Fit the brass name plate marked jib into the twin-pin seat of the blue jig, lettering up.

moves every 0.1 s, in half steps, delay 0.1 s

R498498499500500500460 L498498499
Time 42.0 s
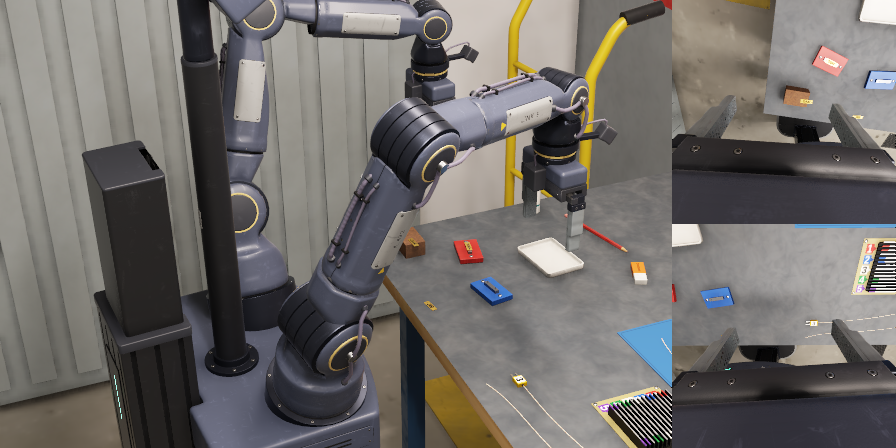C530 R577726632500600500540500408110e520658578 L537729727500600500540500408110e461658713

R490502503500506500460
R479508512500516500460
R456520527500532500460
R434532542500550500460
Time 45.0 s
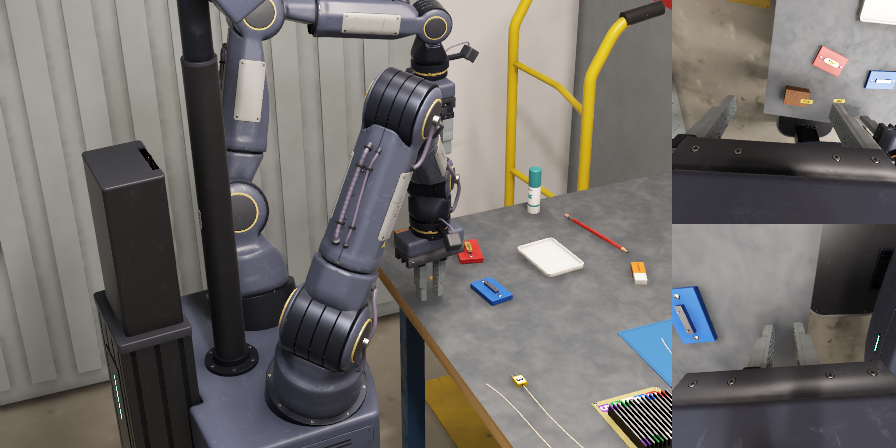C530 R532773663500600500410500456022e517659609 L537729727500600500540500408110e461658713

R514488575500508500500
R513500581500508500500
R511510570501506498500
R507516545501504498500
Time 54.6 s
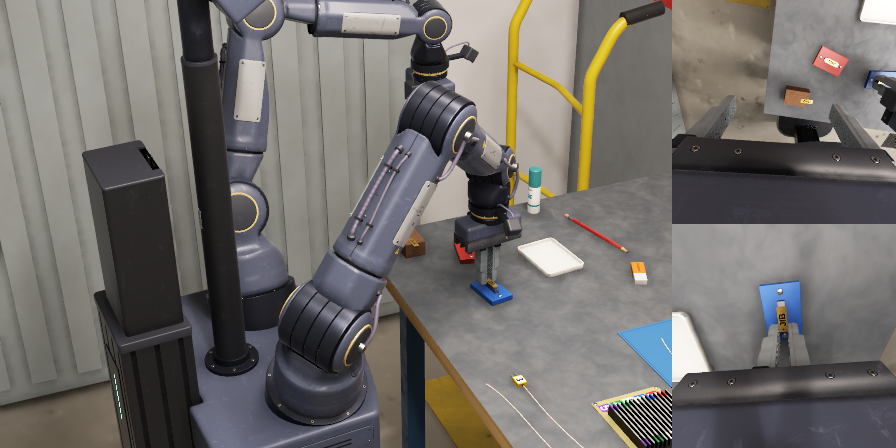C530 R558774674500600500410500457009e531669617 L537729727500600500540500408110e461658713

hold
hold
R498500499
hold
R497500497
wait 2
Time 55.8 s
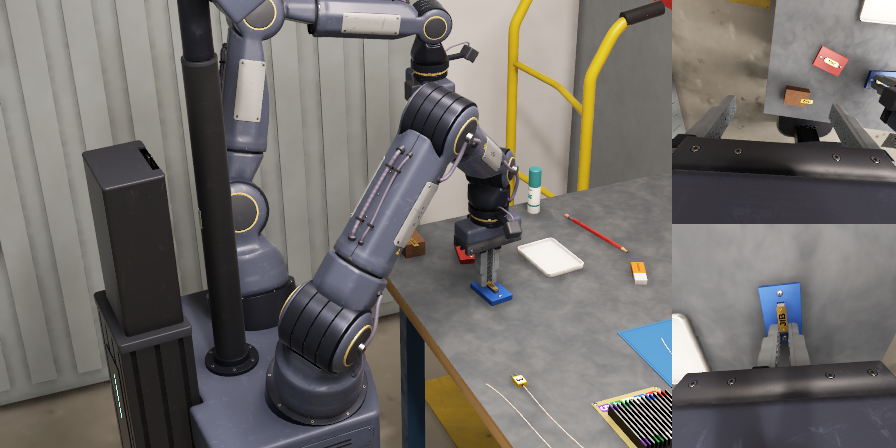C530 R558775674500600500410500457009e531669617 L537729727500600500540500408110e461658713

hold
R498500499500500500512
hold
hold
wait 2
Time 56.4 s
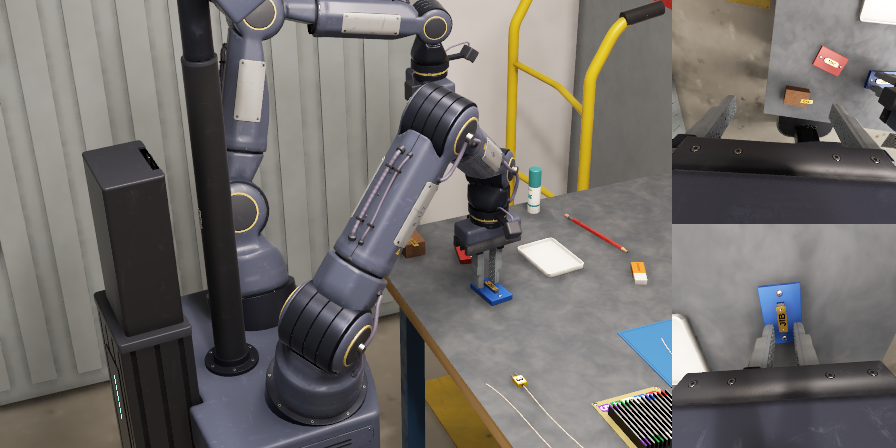C530 R558776674500600500410500457021e531670618 L537729727500600500540500408110e461658713

hold
R501492498
R501480498
R499456497
R498428499
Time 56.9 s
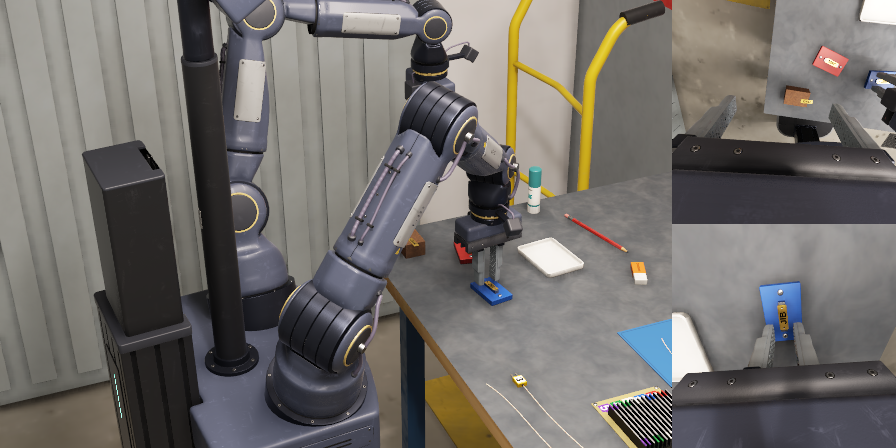C530 R558771674500600500410500457021e530668616 L537729727500600500540500408110e461658713

R498408499
R498398499
R499412497
R499438497
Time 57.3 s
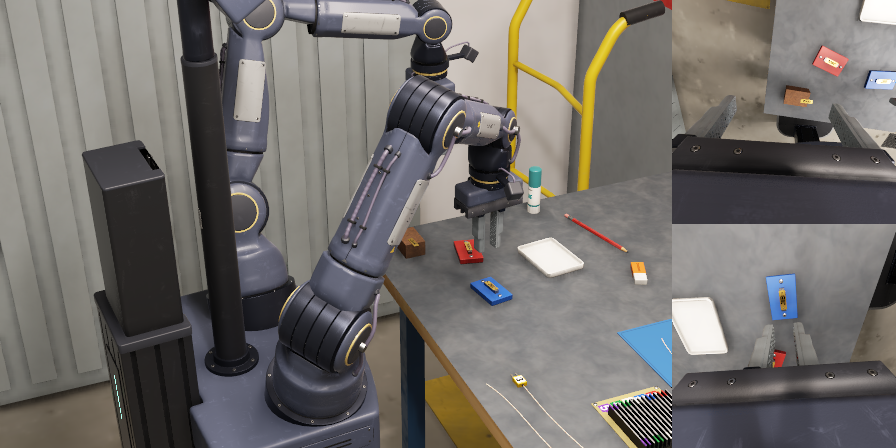C530 R558754674500600500410500457021e526664611 L537729727500600500540500408110e461658713

R498464499
hold
hold
R499500497
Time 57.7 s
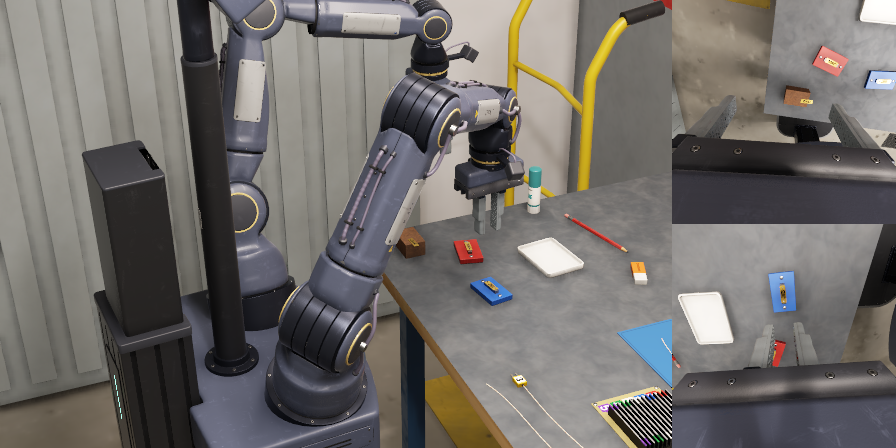C530 R558748674500600500410500457021e524662609 L537729727500600500540500408110e461658713

hold
hold
hold
hold
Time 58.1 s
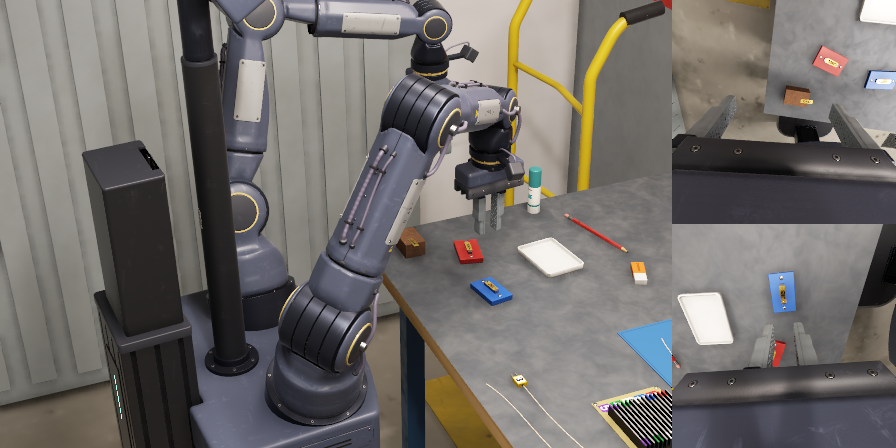C530 R558748674500600500410500457021e524662609 L537729727500600500540500408110e461658713

hold
hold
hold
hold
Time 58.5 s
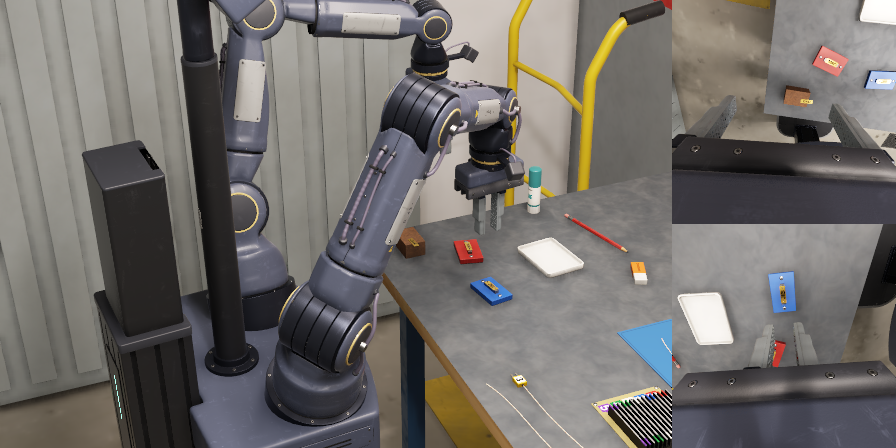C530 R558748674500600500410500457021e524662609 L537729727500600500540500408110e461658713

done
